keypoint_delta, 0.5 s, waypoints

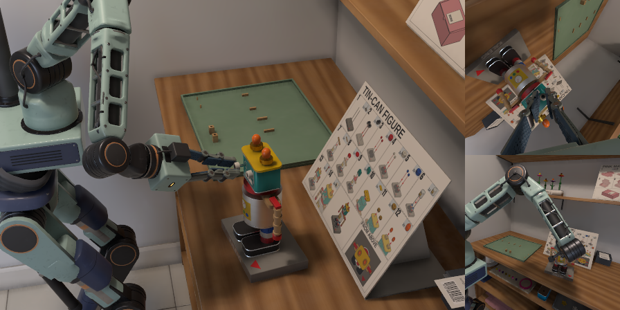R -41 793 1184, 75 43 50, -26 -50 83, 15. Base. Camera 1012, -2 54 84, 100 4 0

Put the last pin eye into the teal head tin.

R510500504497493512505508487 B500500500
